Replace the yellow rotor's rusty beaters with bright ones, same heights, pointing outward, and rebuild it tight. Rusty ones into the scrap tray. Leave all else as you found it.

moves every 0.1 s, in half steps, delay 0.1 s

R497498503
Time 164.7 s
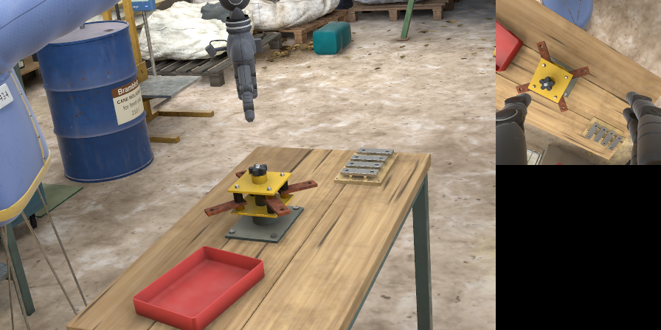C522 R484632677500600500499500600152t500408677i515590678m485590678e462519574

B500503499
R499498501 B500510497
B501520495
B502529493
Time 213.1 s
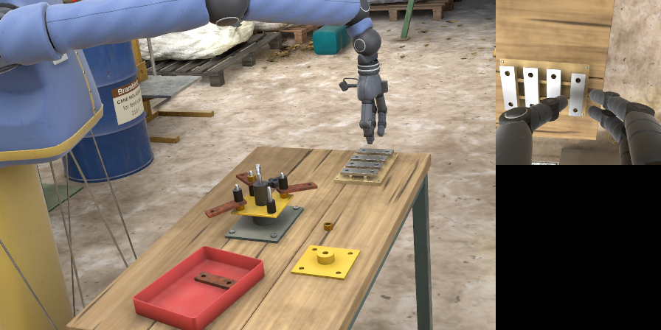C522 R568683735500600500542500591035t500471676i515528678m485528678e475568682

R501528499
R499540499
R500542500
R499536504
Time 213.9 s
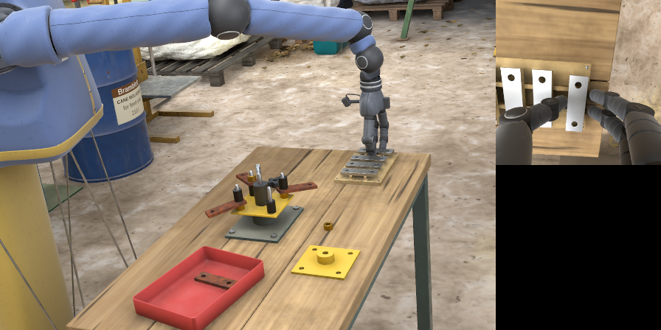C522 R568696736500600500542500591035t500471676i515528678m485528678e475577686

hold
Rt500503500i500496500m500496500
Rt500507500i500490500m500490500
Rt500506498i500497499m500496499
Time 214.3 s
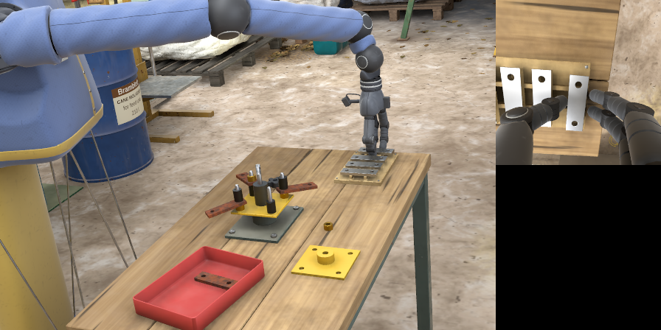C522 R569695736500600500542500591030t500472677i515525678m485525678e475577687

Rt500511496i500494498m500493498
Rt500518492i500489495m500490495
Rt500518493i500486495m500487495
R497492500t500519493i500484495m500484495
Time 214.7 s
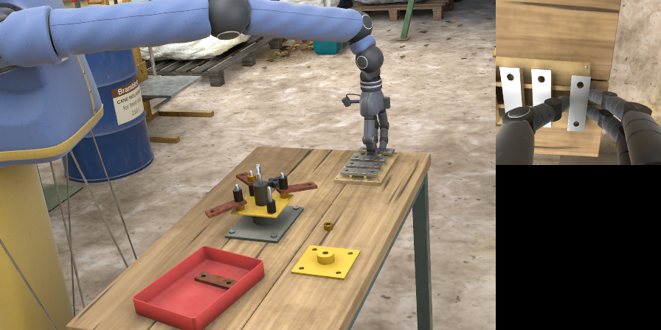C522 R569696736500600500542500591025t500476675i515524677m485523677e475577687

R496476499
R492456494
R477428477500506500500
R463410455500510500500e498430414
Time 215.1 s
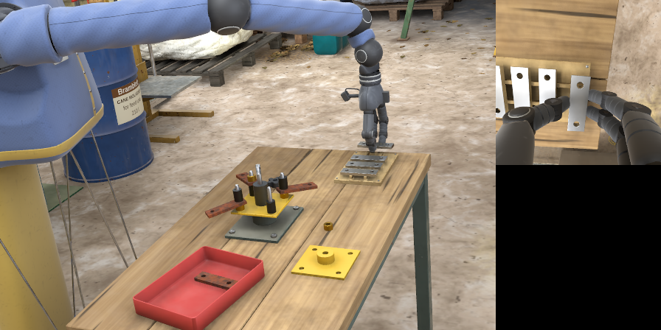C522 R568689735500600500542500591024t500476675i515523677m485523678e475574684

R449412432500514500500e491414393
R438428418501518501500e484424383
R431444408500520503500e479448377
R425456405500522503500e473468374
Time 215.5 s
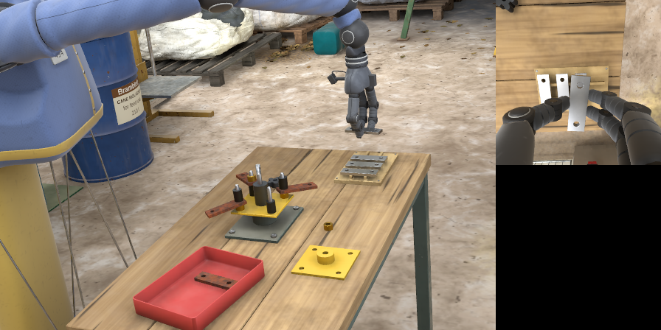C522 R557672720501600500552499585024t500476675i515523677m485523678e473555659

R424464404500522503500e466474376
R425468403500522503500e460476381
R424472401500522503500e455460395
R422476400500522503500e449460398
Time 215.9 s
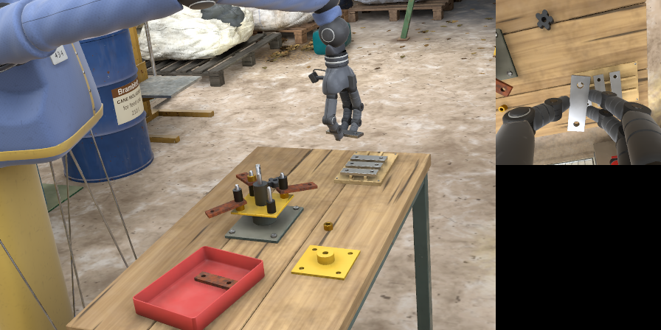C522 R541665698501600500566499575024t500476675i515523677m485523678e466547630

R422480400500522503500e446478395
R422484400500522503500e442492394
R422488400500522503500e438500395
R422490400500522503500e435502401
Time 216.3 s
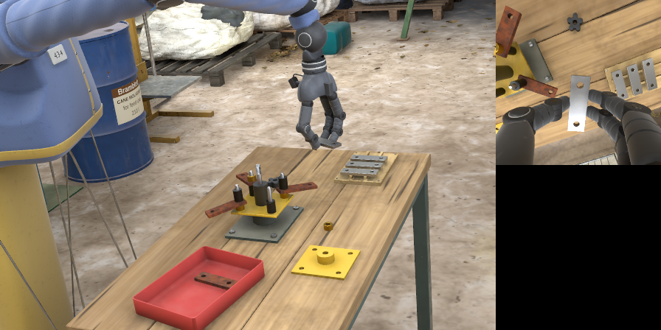C522 R523662673501600500578499562024t500476675i515523677m485523678e449540600

R424490401500524503500e431502405
R422492403500524503500e425504408
R422496400499522501500e421510410
R424500401499522501500e419510417
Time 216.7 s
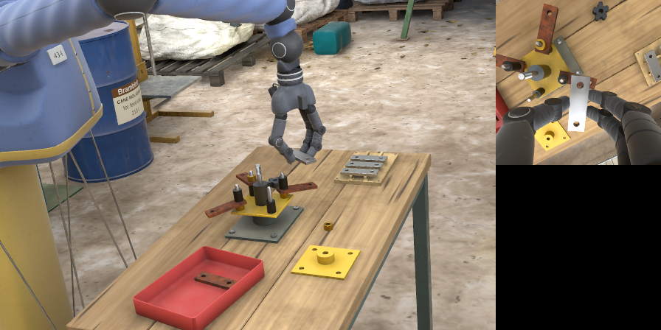C522 R507661651501600500588499547024t500476675i515523677m485523678e432541578

R425506405499522501500e419516422
R432512412499520501500e424522429
R455524443500512503500e452524455
R480532477500506503500e486522483
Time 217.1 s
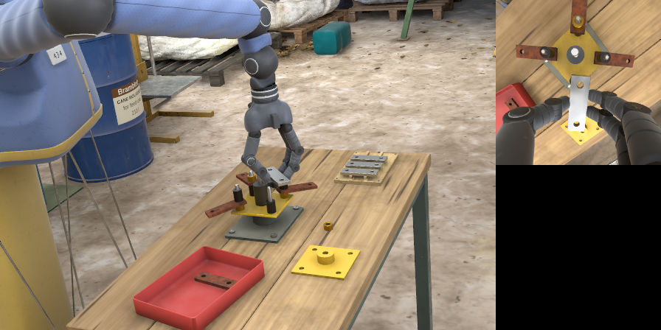C522 R493664632501600501594499535024t500476675i515523677m485522678e417544563

R496522499
hold
R497496503
hold
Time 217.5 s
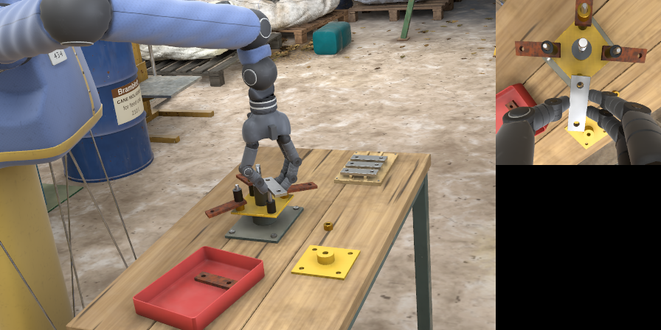C522 R493668632500600500594500534024t500476675i515523677m485522678e417545563

hold
hold
R501496504
R501496507
